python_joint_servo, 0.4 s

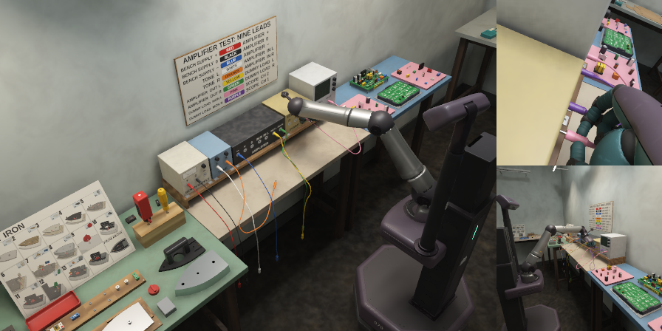R joints -20 39 -2 54 -46 89 119, 672 48 901, 30 -13 -94, -5 -99 12, 0, tips 18 36 106, 19 56 108, 7 45 63, -10 43 56, -22 42 51. Torso joints 416. Base. Camera -496 1310 2113, 60 -46 -65, -65 -76 -6
arm.servo_j([-0.351, 0.686, -0.034, 0.951, -0.801, 1.548, 2.070])
arm.gripper.move(0.000)
arm.move_thumb(0.018, 0.036, 0.106)
arm.move_index(0.019, 0.056, 0.108)
arm.move_middle(0.007, 0.045, 0.063)
arm.move_ring(-0.010, 0.043, 0.056)
arm.move_little(-0.022, 0.042, 0.051)
torso.move(0.416)
base.move(0.000, 0.000, 0.000)

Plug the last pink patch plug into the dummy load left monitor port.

arm.servo_j([-0.348, 0.702, -0.035, 0.923, -0.801, 1.551, 2.060])
arm.move_thumb(0.021, 0.052, 0.097)
arm.move_index(0.022, 0.040, 0.097)
arm.move_middle(0.007, 0.044, 0.063)
arm.move_ring(-0.010, 0.042, 0.057)
arm.move_little(-0.021, 0.041, 0.051)
